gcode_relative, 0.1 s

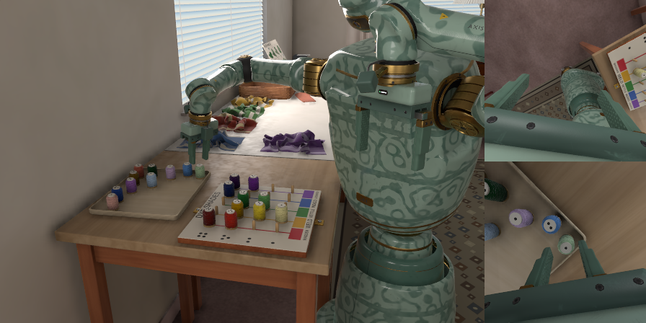R 445 -426 72, 4 -15 -99, -97 -24 0, 42. L 406 271 276, 0 0 -100, 0 -100 0, 110. Base. Camera 968 746 524, -47 -81 -35, -86 51 -3

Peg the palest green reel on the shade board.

T1 G91 G1 X-0.2 Y0.4 Z-2.1
